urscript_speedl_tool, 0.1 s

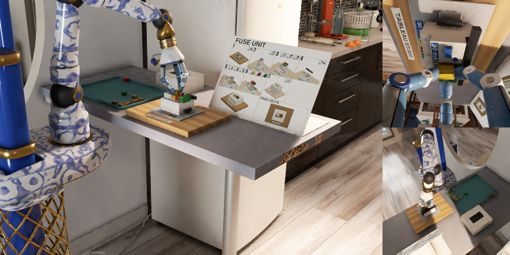R -41 497 1636, 24 94 -26, 92 -13 38, 16, tips 0 -19 146, 17 11 146, -7 4 141. Base. Camera 614, 0 37 93, 100 -1 0

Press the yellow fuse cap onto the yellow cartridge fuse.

speedl(in_tool([0.000, 0.000, 0.000, 0.00, 0.00, 0.00]), a=5)
rq_move(254)
set_thumb([0.000, 0.000, 0.000])
set_index([0.000, 0.000, 0.000])
set_middle([0.000, 0.000, 0.000])
set_base([0.000, 0.000, 0.00])
